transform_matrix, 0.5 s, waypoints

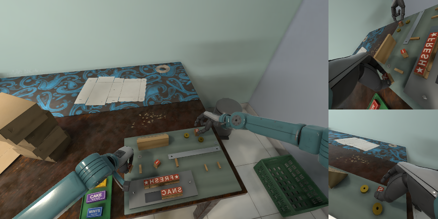R 556 -261 811, 2 53 -85, 100 -3 0, 20, tips 15 23 124, 16 71 126, 6 44 74. L 416 77 825, 1 -1 -100, -90 44 -1, 8, tips 15 -29 124, 15 -61 125, 7 -44 68. Base. Camera 129 -14 1421, 69 -12 -72, -18 -98 0
right matrix: 0.022 1.000 0.017 0.556 0.847 -0.028 0.530 -0.261 0.530 0.003 -0.848 0.811; gripper: 0.020; thumb: 0.015 0.023 0.124; index: 0.016 0.071 0.126; middle: 0.006 0.044 0.074
left matrix: -0.438 -0.899 0.011 0.416 -0.899 0.438 -0.006 0.077 0.000 -0.013 -1.000 0.825; gripper: 0.008; thumb: 0.015 -0.029 0.124; index: 0.015 -0.061 0.125; middle: 0.007 -0.044 0.068
base: 0.000 0.000 0.000

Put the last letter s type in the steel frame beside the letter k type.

right matrix: 0.022 1.000 0.017 0.557 0.848 -0.028 0.530 -0.261 0.530 0.003 -0.848 0.811; thumb: 0.015 0.022 0.125
left matrix: -0.935 -0.354 0.015 0.384 -0.354 0.934 -0.047 0.052 0.003 -0.049 -0.999 0.839; gripper: 0.000; thumb: 0.016 -0.039 0.122; index: 0.017 -0.051 0.122; middle: 0.007 -0.044 0.064
